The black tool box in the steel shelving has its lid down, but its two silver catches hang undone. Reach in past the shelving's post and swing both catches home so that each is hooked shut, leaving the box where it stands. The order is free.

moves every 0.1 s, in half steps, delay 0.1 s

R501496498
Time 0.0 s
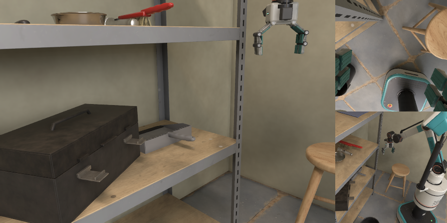C515 R593512472500600500600500496120e634383385

R488498492504494499500
R468502481509482499500
R443508468516470497500
R419512458525458496500
R407514450528452497500
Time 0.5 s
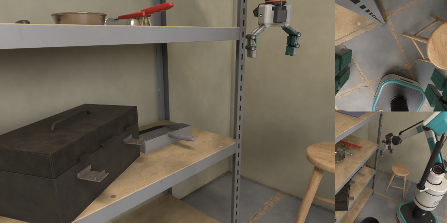C515 R580514466501599512598496519120e629381380

R406514447528450497500
R408516446527450496500
R408518446527450496500
R409518444527450496500
R410518442527450496500
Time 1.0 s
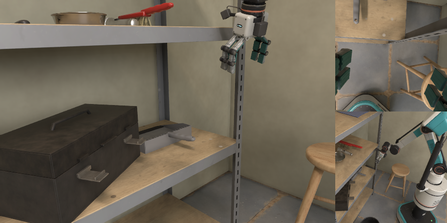C515 R554520452494593537578481560120e617382372

R412520441528450497500
R412522441528450497500
R413522439527450496500
R414524437526450498500
R416524436526450498500
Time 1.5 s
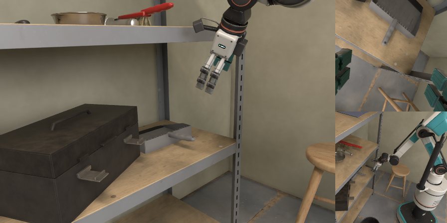C515 R528527435475581554541458581120e602389366

R419526435527452496500
R419526435527452496500
R417528432527450496500
R420528431525450496500
R422528430525450496500
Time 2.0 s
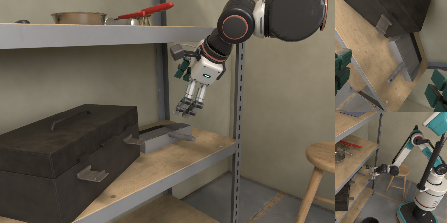C515 R504535417452568556499436577120e586401360

R422530430527450496500
R423532428527450496500
R426534426525450496500
R428534427525450496500
R428534427525450496500
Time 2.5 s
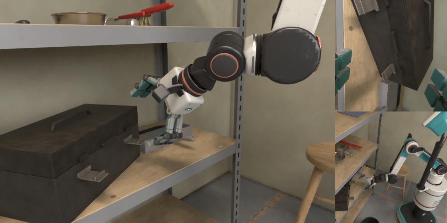C515 R483545397431557544464420548120e574415355

R429536423525450496500
R440530433522458497500
R456522449515468499500
R474512470509480499500
R491502490
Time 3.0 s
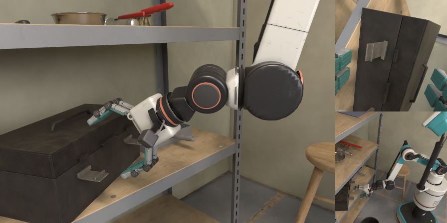C515 R468553381420553528450415517120e568426352

hold
hold
hold
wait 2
R503494499
hold
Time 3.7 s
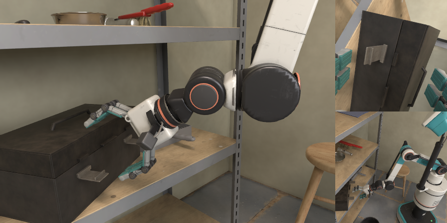C515 R468553381420553527450415517120e568426352

hold
R500500500499500502500
R490512505502500507500
R480526510504500512500
R473528512504500514500
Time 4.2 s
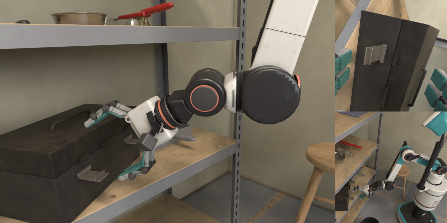C515 R466555382418550528453414516120e566432353

R473524512504500512500
R475518513503500509500
R475512513502500507500
R473504510503500505500
R477498507
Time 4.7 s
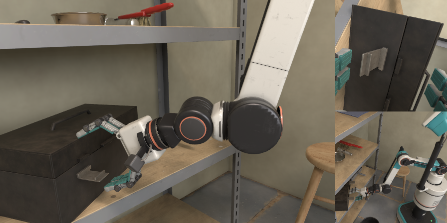C515 R458561386414542529461409514120e563443355

R489482502
R498464499
R501458498499500497500
R496462501498500493500
R486468504496500486500
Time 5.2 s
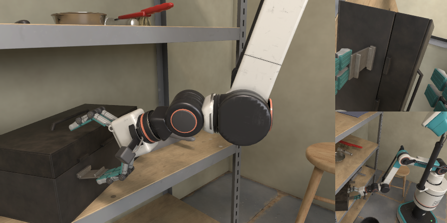C515 R455555387414543529460410514120e565435354

R484474505493500483500
R496486501493500483500
R509498497495500484474
R510506495495500484500
R506508496495500484460
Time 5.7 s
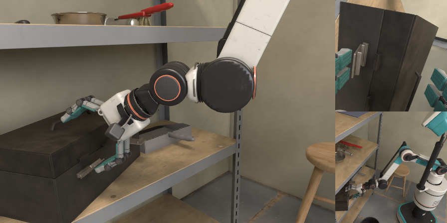C515 R454552388423558526445418519120e567428354

R501510498496500486460
R497508501498500493460
R495504503501500503478
R495504503503500509490
R496512501502500511490
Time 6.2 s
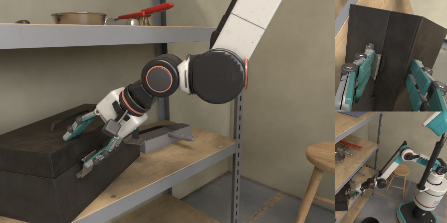C515 R453553388425561526442421520059e567429354

R496510501502500511490
R496506501502500507478
hold
hold
hold
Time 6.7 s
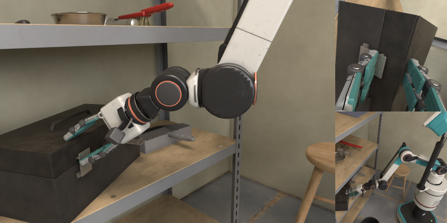C515 R453552388420553527450415517049e566431354

R497514501
hold
hold
R503504499498500493510
R508496496497500491527
R515496494
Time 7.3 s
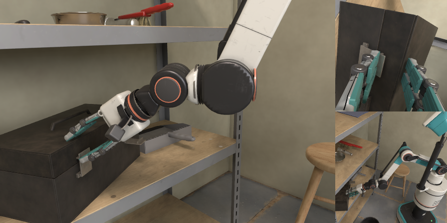C515 R453552388421556526447417518053e567429354

R520490496499500497537
R535488516501500503500
R546492539503500505515
R554496560502500507500
R558500572501500509521
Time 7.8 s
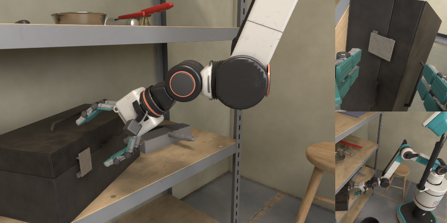C515 R463551395420554527449416517104e570426360

R551504580504500508500
R543504586504500508500
R543508586502500507500
R548510584502500507500
R548510584503500505500
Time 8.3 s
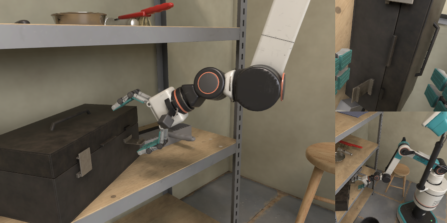C515 R477554419416547528455412515120e575431377

R544510582503500505500
R535510571
R526508555501502503500
R513502530501502503500
R506498508
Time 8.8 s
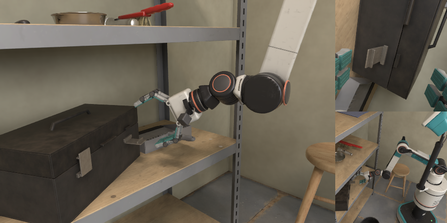C515 R485557436415544529459410514120e580436388

hold
hold
R484508503501500503500
R468518508
R463518511501500503500
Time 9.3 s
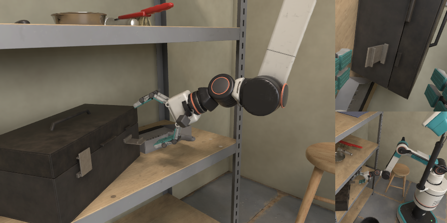C515 R482559437414543529460410514120e579440388

R465512511501500504500
R465504511
R467498510
R484480505502502501500
R498464499
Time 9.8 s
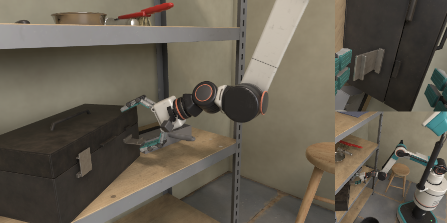C515 R473560441414541530461409513120e577444387

R501458498499500497500
R496462501498500493500
R487468502496500486500
R484474503494500481500
R496486501494500481500
